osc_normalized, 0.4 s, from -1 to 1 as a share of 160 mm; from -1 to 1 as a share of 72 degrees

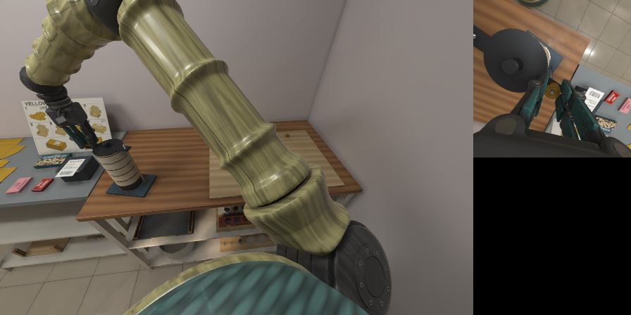R 900 -7 268, 0 1 -100, 52 85 1, 25. Base. Head -44 43. Camera 109 -57 677, 53 -51 -68, -69 -72 0

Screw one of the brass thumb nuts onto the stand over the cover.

[-0.003, 0.001, 0.004, 0.001, 0.006, -0.659, 0.63, 0.000, 0.000, 0.000, 0.000, 0.000]
